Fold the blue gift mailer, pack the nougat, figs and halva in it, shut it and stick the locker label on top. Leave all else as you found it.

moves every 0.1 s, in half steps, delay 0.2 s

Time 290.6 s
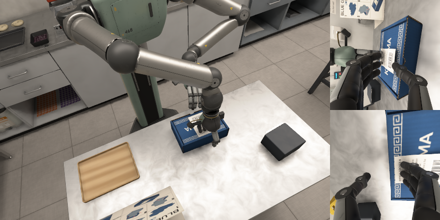C553 R524694359503600492467508594068t500457645i523543646m500542647r477551646e455589370 L509688396503548412483587547025t500525645i523483647m500483647r477483647e573635493

Rr500487502 Lt500497500
Ri500499501r500486502 Lt500497500
Rm500499501r500484502 Lt500497500
Rm500502501r500483501 L518496512498506502500t500498500i500499500m500499500r500499500
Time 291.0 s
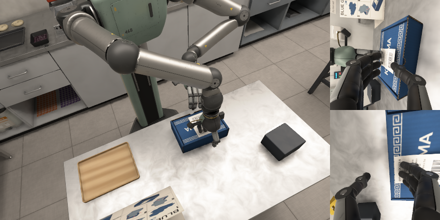C553 R524694359503600493467508594065t500456645i523542646m500539647r477550646e455589370 L509688396503548412483587547022t500522645i523483647m500483647r477483647e573635493

Rm500503500r500482500 L555492533496518508500e544402579
R494512502m500504500r500481500 L583490550494524514500t500501500i500497500m500497500r500498500
R490512514492500500500r500482500 L591488556494526516500m500498500r500498500
R487512524i500501500m500504500r500487500 L587488552496526516500t500503500i500497500m500497500r500497500
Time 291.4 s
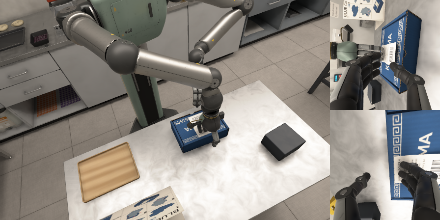C553 R524694359503600493467508594065t500456645i523542647m500539647r477545647e455589370 L517687401495546411483587546020t500520645i523482647m500482647r477482647e578626501

R483512526492500498500m500505500 L585486542498524514500t500504500i500497500m500497500r500496500
R483512528i500505500m500507500r500497500 L583486532496522512500t500503500r500497500
R483510532494498500500r500503500 L579488526496520510500t500505500i500495500m500495500r500495500
R483510534i500508501m500510501r500507501 L577488524496520508500t500502500i500498500m500498500r500498500
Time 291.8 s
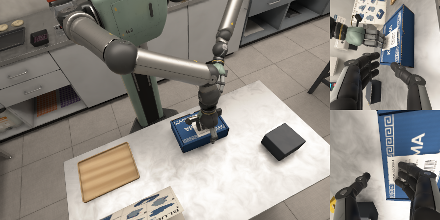C553 R523694364504599490467511594063t500456645i523537646m500537646r477529646e454588368 L536684411475541412481587546026t500523645i523479647m500479647r477479647e578606525

R483510536496498498500i500509501m500511501r500510501 L577486524496520508500t500505500i500495500m500495500r500496500
R483510536i500510501m500512501r500511501 L561488520498514508500i500496500m500496500r500496500
R483510534i500510501m500512501r500512501 L526492509
R483510532496498500500i500510501r500512501 L502498502500502500500
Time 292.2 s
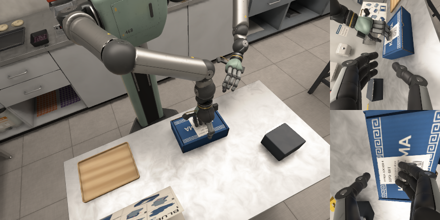C553 R520694370505599488466513593065t500456645i523539646m500539646r477532646e453587367 L553682416460536416482587546034t500526645i523475647m500475647r477475647e576601533

R483510534r500511500e504498504
R483512534496498498500m500508501r500511500e504498504
R483512534r500510499
R485512528496498500500r500508500
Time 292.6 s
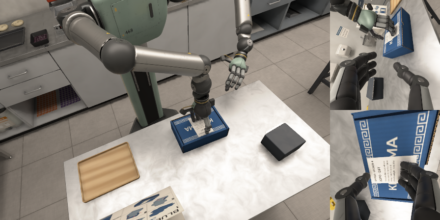C553 R518694376505599487466514593070t500456645i523543647m500544646r477540647e452586367 L555681417458536417482587546039t500529645i523473647m500472647r477472647e576600534

hold
R492512508m500507500
Ri500506500
Rm500507501r500503501
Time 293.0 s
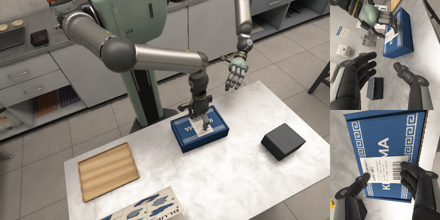C553 R516694380505599486465515592069t500456645i523543647m500543646r477545646e452585368 L555681417458536416482587546039t500529645i523472647m500472647r477472647e576600534

R494498504
R494474500m500506501r500502501
R484452488498498496500i500499500m500503500r500499500
R461442477502498490500i500495500m500496500r500496500
R435448468506498486500i500494500m500494500r500496500
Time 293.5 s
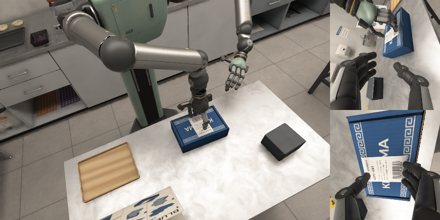C553 R516690379505599485465515592075t500456645i523548647m500549647r477547647e452584367 L555681417458536417481587546039t500529645i523472647m500472647r477472647e575601534

R421458464508496484500m500494500r500497500
R415462462506496482500r500498500e373476449
R417464464508496482500e365478460
R417462466508496484500
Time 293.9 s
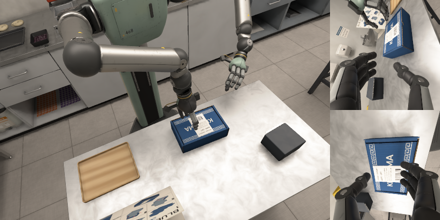C553 R503680372516598489464516592069t500456645i523543647m500544647r477543647e433576357 L555681417458536417482587546039t500529645i523472647m500472647r477472647e576600534

R417464464508496484500 L498498502
R417464464508496482500
R415464462508498482500
R433472472506498486500
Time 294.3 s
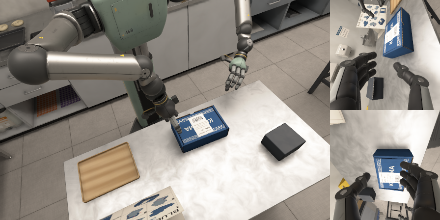C553 R485672364529595495464516592069t500456645i523543647m500543647r477543647e402573350 L555681417458536416482587546039t500529645i523472647m500472647r477472647e576600534

R468486489
R494496498
hold
hold
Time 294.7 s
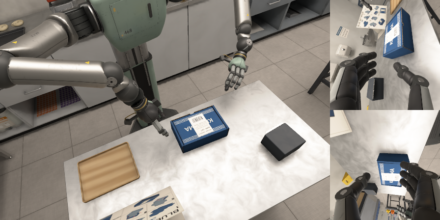C553 R474667359538593498464516592069t500456645i523543647m500543647r477543647e378575351 L554681417458536417482587546039t500529645i523472647m500472647r477472647e576600534

hold
hold
R492498500
hold
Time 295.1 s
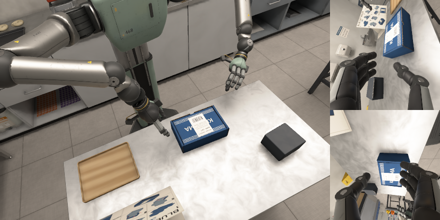C553 R475667359537593498464516592069t500456645i523543647m500543647r477543647e378575351 L555681417458536417482587546039t500529645i523472647m500472647r477472647e576600534

hold
hold
R498500502
hold
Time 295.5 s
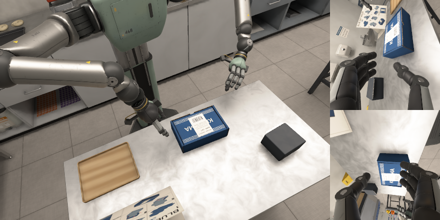C553 R475667359537593498464516592069t500456645i523543647m500543647r477543647e378575351 L555681417458536417482587546039t500529645i523472647m500472647r477472647e576600534

hold
hold
hold
hold
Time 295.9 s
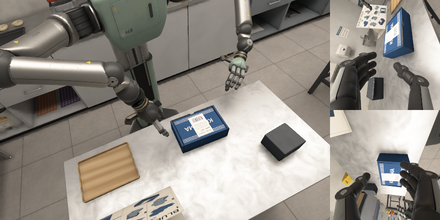C553 R475667359537593498464516592069t500456645i523543647m500543647r477543647e378575351 L555681417458536417482587546039t500529645i523472647m500472647r477472647e576600534

hold
hold
hold
hold
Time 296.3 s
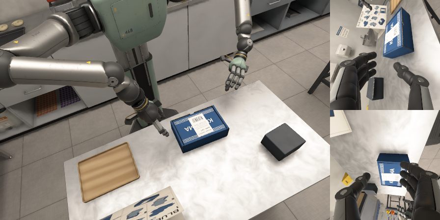C553 R475667359537593498464516592069t500456645i523543647m500543647r477543647e378575351 L555681417458536417482587546039t500529645i523472647m500472647r477472647e576600534

done
